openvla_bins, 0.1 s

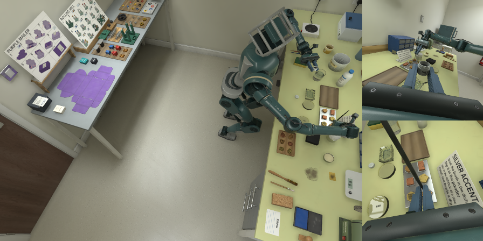R 1007 10 1376, 29 -25 92, 94 25 -22, 5. L 923 -356 1475, 12 90 -42, -99 14 2, 24. Base. Camera 2184, -8 -47 -88

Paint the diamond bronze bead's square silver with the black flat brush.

130 129 127 128 128 128 1 128 128 128 128 128 128 0 128 128 128
